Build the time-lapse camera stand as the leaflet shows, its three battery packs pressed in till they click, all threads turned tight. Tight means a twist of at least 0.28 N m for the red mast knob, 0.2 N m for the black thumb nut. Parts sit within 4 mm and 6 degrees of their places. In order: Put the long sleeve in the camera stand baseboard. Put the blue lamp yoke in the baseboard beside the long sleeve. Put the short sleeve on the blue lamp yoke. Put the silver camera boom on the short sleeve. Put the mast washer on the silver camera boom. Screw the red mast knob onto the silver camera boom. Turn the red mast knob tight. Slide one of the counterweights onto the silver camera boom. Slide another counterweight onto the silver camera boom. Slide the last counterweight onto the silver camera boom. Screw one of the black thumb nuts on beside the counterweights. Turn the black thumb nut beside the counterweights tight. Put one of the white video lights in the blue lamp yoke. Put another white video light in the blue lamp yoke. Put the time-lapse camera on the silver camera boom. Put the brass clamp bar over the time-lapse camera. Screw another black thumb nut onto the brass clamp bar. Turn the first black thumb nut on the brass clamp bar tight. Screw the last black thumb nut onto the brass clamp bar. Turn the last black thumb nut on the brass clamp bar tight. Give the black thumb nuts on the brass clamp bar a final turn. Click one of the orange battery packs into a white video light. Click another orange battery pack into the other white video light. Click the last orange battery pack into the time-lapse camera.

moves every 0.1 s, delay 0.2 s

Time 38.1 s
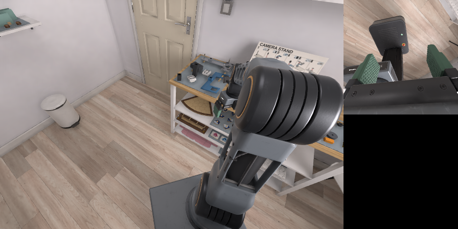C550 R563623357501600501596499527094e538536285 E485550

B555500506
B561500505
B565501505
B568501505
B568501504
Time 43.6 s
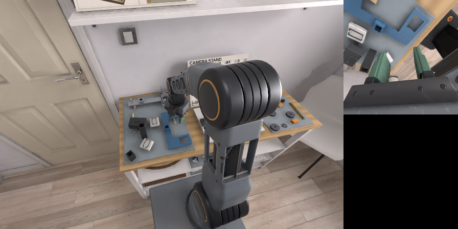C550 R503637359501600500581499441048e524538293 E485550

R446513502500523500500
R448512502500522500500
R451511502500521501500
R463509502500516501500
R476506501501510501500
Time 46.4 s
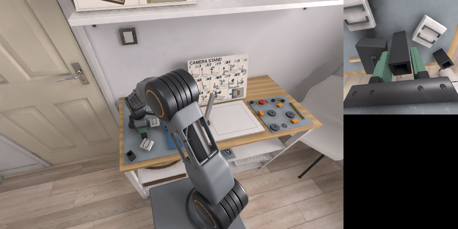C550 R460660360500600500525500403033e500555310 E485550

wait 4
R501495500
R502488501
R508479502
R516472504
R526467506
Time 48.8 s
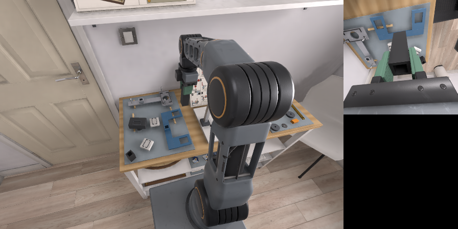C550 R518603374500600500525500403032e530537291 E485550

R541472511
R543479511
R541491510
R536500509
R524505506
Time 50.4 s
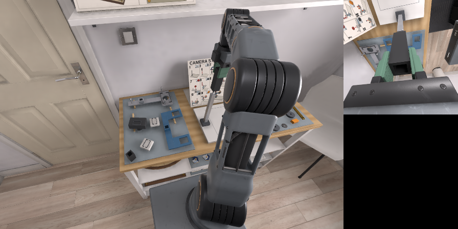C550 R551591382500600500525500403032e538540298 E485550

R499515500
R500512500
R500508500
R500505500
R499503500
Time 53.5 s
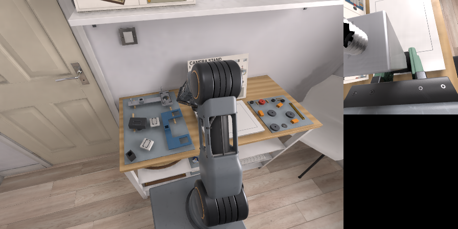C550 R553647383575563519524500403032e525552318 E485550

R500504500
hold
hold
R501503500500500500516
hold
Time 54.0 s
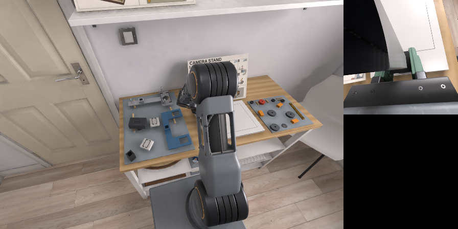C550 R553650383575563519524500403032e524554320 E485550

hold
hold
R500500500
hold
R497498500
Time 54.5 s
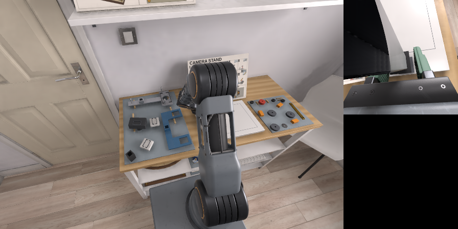C550 R553651383575563519524500403048e524554320 E485550

R493495499
R485491496500500501500
R476488494499500502500
R466490492499500506500
R458499492497500512500
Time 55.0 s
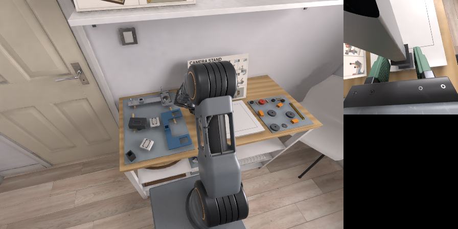C550 R548648382575564519524501403048e523553318 E485550

R452509491496501519500
R446518491495501525500
R443522491495501529500
R442523491495502530500
R443522491495502529500
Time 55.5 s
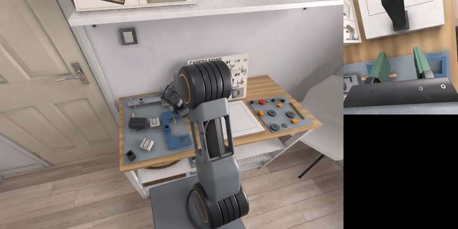C550 R523652377551585514523502403048e518550313 E485550

R444520492495501528500
R453516493496501525500
R467512495497501518500
R481507498499501511500
hold
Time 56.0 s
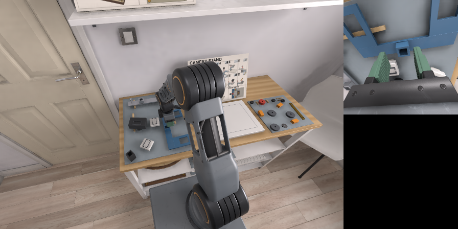C550 R495662372506600505520504402048e515551314 E485550

hold
hold
R500500499
hold
R500501499499499496500
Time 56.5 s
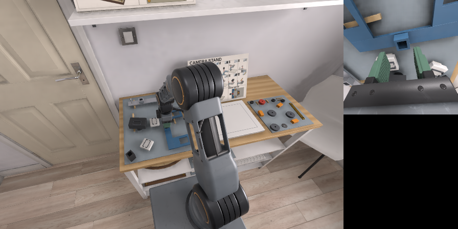C550 R492663372500600505519505402048e514552315 E485550

R500503499499498492500
R500504499499498491500
R500503499500499492500
R500501500500499495500
hold
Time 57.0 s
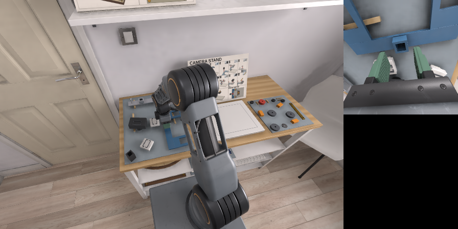C550 R492664371510599503521501402048e512554315 E485550

hold
hold
R501505500
R502511500
R503519501
R503524501
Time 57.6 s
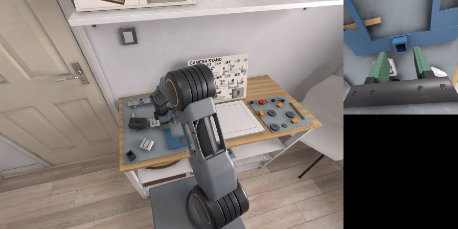C550 R492665371513599503522501402048e511555316 E485550

R502523501501500500500
R501518500
R501511500
R500506500
hold
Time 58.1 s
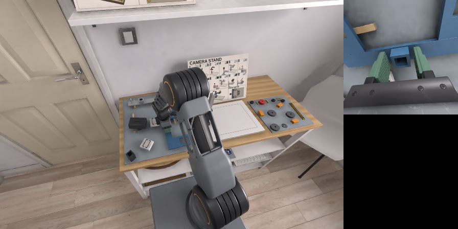C550 R493676372513599504522501402048e509560321 E485550

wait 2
R500500500500500500460
R500500500500500500460
R500500500500500500460
hold
R500500500500500500460
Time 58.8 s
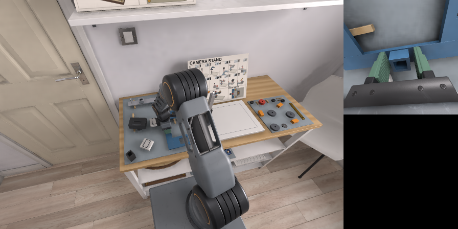C550 R493678372513599504522501402047e508561322 E485550

R500500500500500500466
hold
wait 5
R501495500
R502488501
R506476502
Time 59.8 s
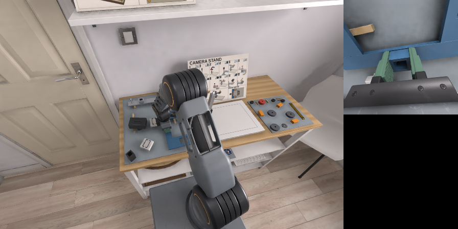C550 R493678371513599504522501402032e508561322 E485550

R512465502500500500500
R520458503499500501500
R526456505499500502500
R528456505
R529455505500499501500
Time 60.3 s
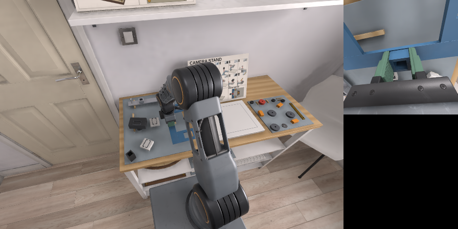C550 R500662373511599503522501402032e514553316 E485550

R529455505500499502500
R530455505500500502500
R529455506500500502500
R529455506
R530456506499499501500
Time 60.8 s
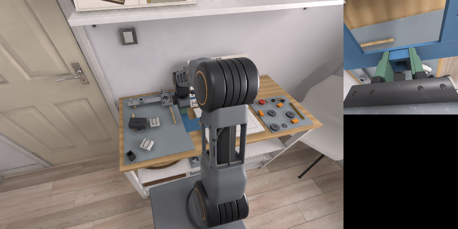C550 R516638375507600503523501403032e525543304 E485550

R530456505499499502500
R529455505
R529455506500500501500
R531458506500500502500
R532463506500500502500
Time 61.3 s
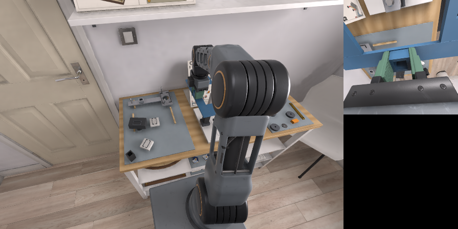C550 R532614378504600502524501403032e532539297 E485550

R532475506500500501500
R530488506
R522499504500500500500
R513504502500500500500
R505503501
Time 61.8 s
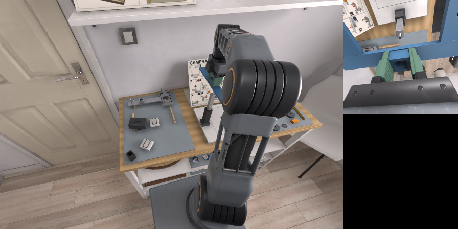C550 R549600381501600501524501403032e536540297 E485550

hold
hold
hold
R500503500
R500509500
R500518500
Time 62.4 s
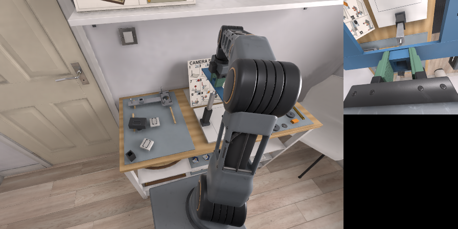C550 R551602382500600501524501403032e538540298 E485550

R499524500500499499500
R499523500
R500520500
R500515500
R500509500
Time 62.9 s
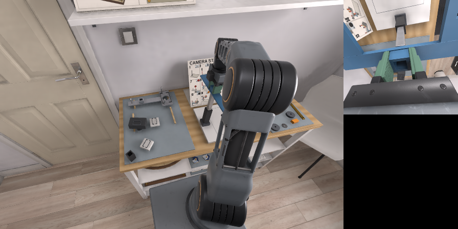C550 R551613382501600501525501403032e538541300 E485550

R500505499
R500504500
hold
hold
hold
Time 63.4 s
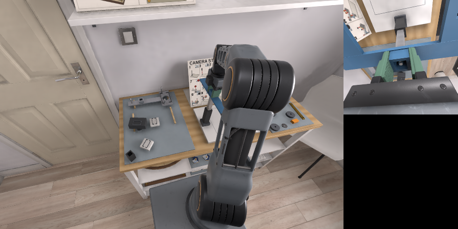C550 R551618382501600501525501403032e538542301 E485550

R500501500500500499508
R500504500501500497500
R501507500502500493500
R502508500503500489500
R502508500503500486500
R502507500504500484500
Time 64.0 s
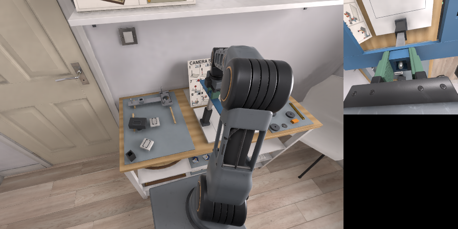C550 R551620382508600503525501403032e537542302 E485550

R501506500504500483500
R501505500504500483500
R501506500504499483500
R500505500504499483500
R500507500504500483500
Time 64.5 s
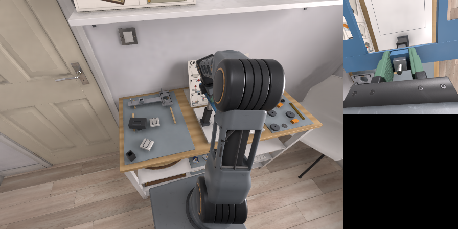C550 R552625382537593509525500403032e533541301 E485550

R499507499505500483500
R499509499504500483500
R499513499504500484500
R498518499503500487500
R498519499502500490500
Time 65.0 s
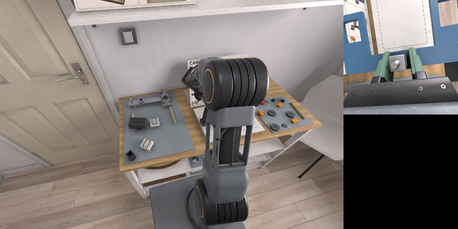C550 R551630382563576517525500403032e529543304 E485550

R498516499501500494500
R499511499
R499505499
R499501499500500500500
hold
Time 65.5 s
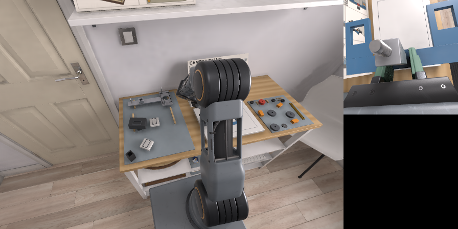C550 R551638382572567519526500403032e526547311 E485550

hold
hold
R499500499
R499501499
hold
R499501500
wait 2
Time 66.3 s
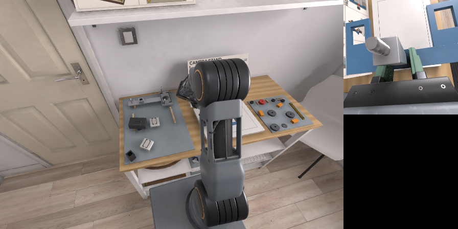C550 R551639382572567519526500403032e525547311 E485550

R500502500500500500516
hold
hold
hold
hold
hold
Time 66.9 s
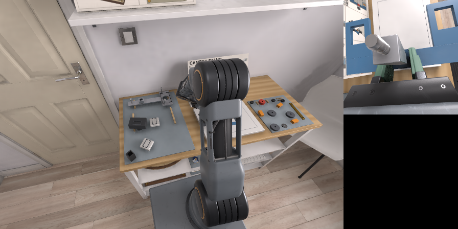C550 R551639382572566519526501403032e525548312 E485550

R500500499
hold
R497498499
R494496498
R487492496
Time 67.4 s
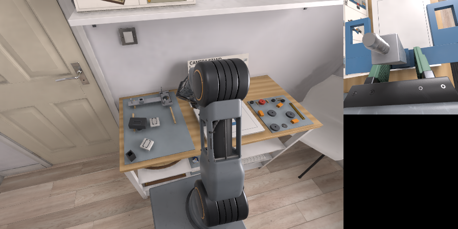C550 R551639382572567519525500403048e525548312 E485550

R478487494500500501500
R470488490499498503500
R464494486498497505500
R460502481498495507500
R456509477497493510500
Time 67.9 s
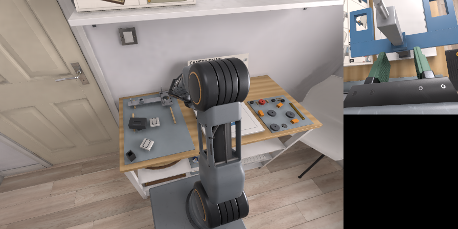C550 R540634378570569520527500404048e523545307 E485550

R453513475496492512500
R452514474495492512500
R452515474494492512500
R453515474494492512500
R452515474494491512500
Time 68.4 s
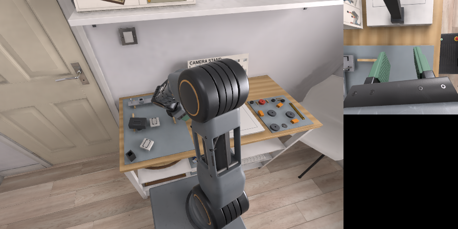C550 R515639365553582523540500408048e518542299 E485550

R452514473494491512500
R452514473493492512500
R452514473493492512500
R451514473493491511500
R452514472492491511500
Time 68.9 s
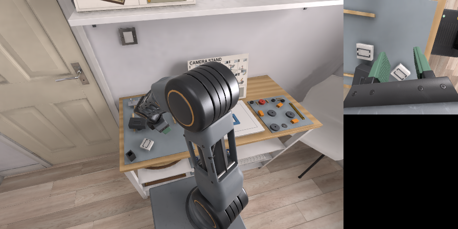C550 R489647351531593520554500416048e513541294 E485550

R452514472491492511500
R452513473491492510500
R453513473492492510500
R455512475492492510500
R463510479493493508500
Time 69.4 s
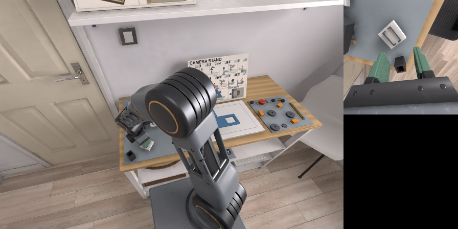C550 R463654336511599509567499426048e504544293 E485550

R474507485494495506500
R485504492
R494502497
hold
hold
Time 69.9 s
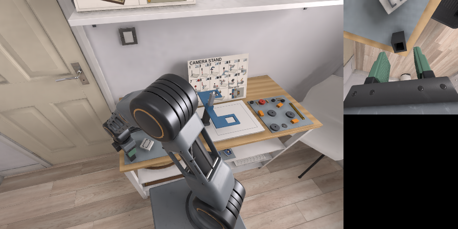C550 R448658327501600500573500432048e497547293 E485550

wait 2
R499505500500499500500
R499512501
R499519501499499500500
R499523501499499501500
R499523501500498501500
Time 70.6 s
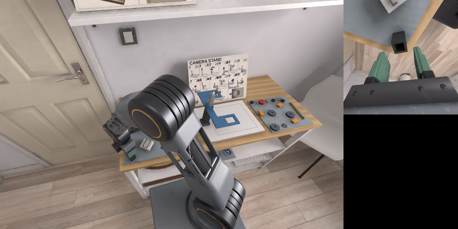C550 R448661327500600500574500432048e495548294 E485550

R499519501
R500512500
R500506500
hold
R500501500
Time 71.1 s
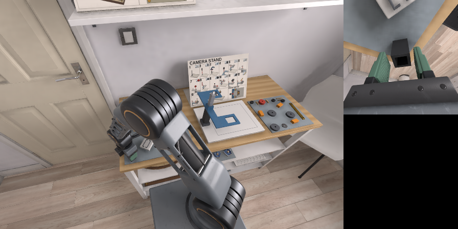C550 R448671327500600500575500434048e490554298 E485550

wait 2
R500500500500500500460
R500500500500500500460
R500500500500500500460
hold
R500499500500500500460
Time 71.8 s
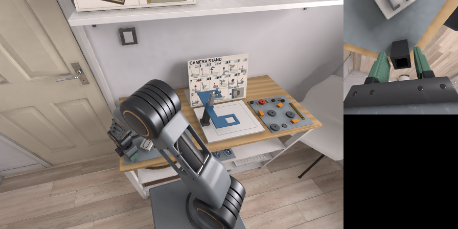C550 R447672327500600500575500434047e490554298 E485550

R500499500500500500467
hold
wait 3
R501495500
R503488501
R510478505500502500500
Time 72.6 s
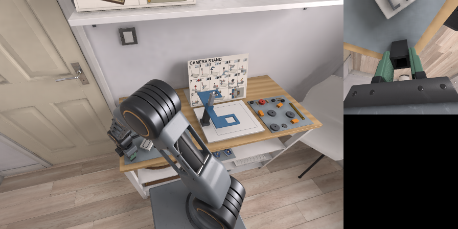C550 R447672327500600500575500434031e490554298 E485550

R518471510500504500500
R528467515500505500500
R535467519500506500500
R539467520500507499500
R540467521500507499500
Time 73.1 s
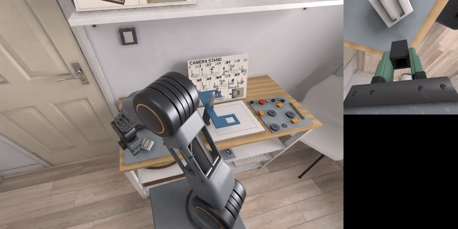C550 R455659331499600500572501430031e500547295 E485550

R540467521500506499500
R540467521500507499500
R540467522500507499500
R540467522500507500500
R540468522500507500500
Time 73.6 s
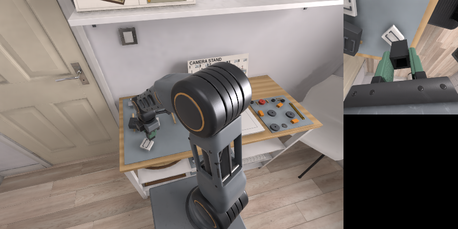C550 R476641343499600500562500422031e517539289 E485550

R540467522500507499500
R540467522500507499500
R540467522500507499500
R540467522500507499500
R540466522500507500500
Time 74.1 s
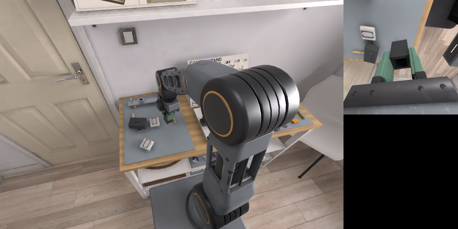C550 R498623355499600500552500414031e527536284 E485550

R540467522500507500500
R540467523500507499500
R540468523500507499500
R540469523500507499500
R542474523500507500500
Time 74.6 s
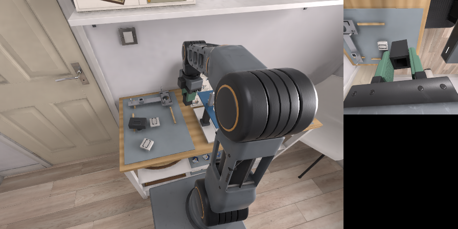C550 R520605366499600500540500408031e531536284 E485550

R543481524500507500500
R542493523500506499500
R538502520500505499500
R526507514501503500500
R514507508501502500500
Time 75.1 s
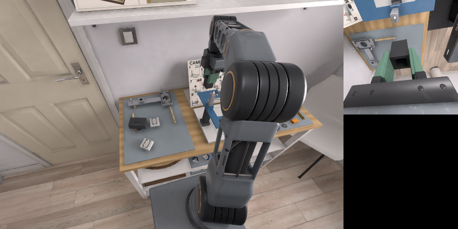C550 R543593379500600499528500404031e535539294 E485550

R504504503
hold
hold
R500500500
R500501500
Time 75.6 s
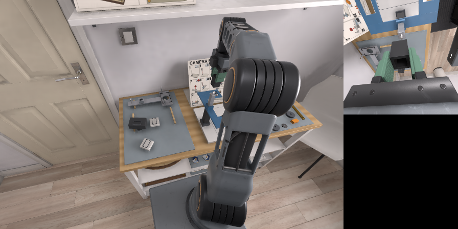C550 R550596383500600500524500403031e538540299 E485550

R500505500
R500510499
R500517499500500499500
R501522499
R500522499
R500520499500501500500
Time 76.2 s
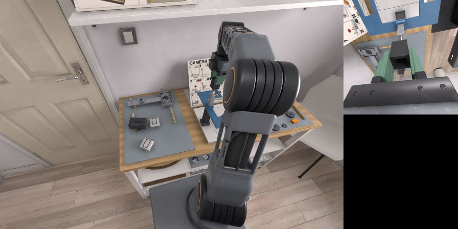C550 R550600382500600500524500403031e538540299 E485550

R500515499
R500510500
R500506500
R500504500
hold
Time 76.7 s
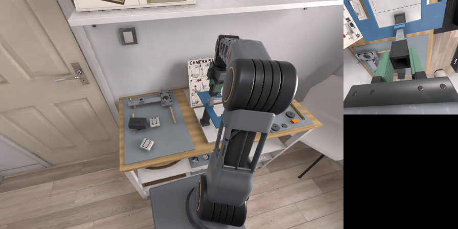C550 R551610382501600500524500403031e538541300 E485550

hold
hold
R500503500
R500508500
R500515500
R500520500
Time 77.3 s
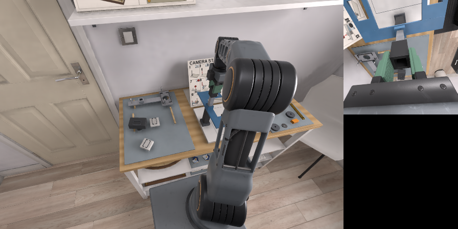C550 R551611382501600500524500403031e538541301 E485550

R500524500
R500525500
R500522500
R500518500
R500512500
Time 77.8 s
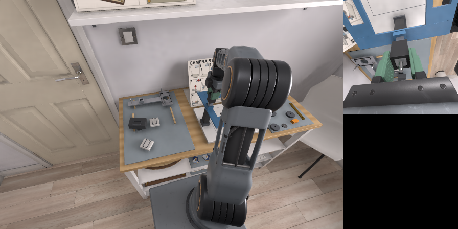C550 R551622382501600500524500403031e538543304 E485550

R500506500
R500502500
hold
hold
R500501500500500500512
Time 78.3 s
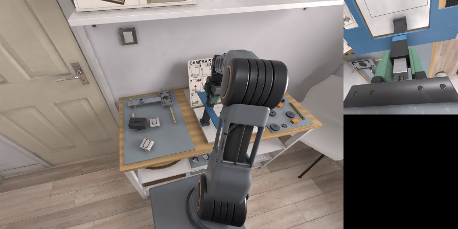C550 R551628382500600500524500403031e539544305 E485550

hold
hold
hold
hold
hold
R500497500
